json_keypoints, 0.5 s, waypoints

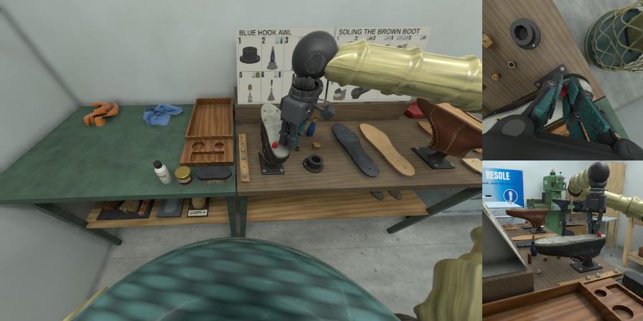R 528 -88 163, 0 0 -100, -77 64 0, 12. Camera 128 10 502, 66 9 -75, 13 -99 0
{"arm": {"points": [528.2, -88.0, 283.4, 540.4, -98.4, 163.4, 515.6, -77.5, 163.5]}}

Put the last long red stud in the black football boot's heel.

{"arm": {"points": [527.8, -88.2, 281.4, 529.3, -98.3, 161.5, 525.7, -78.7, 161.4]}}
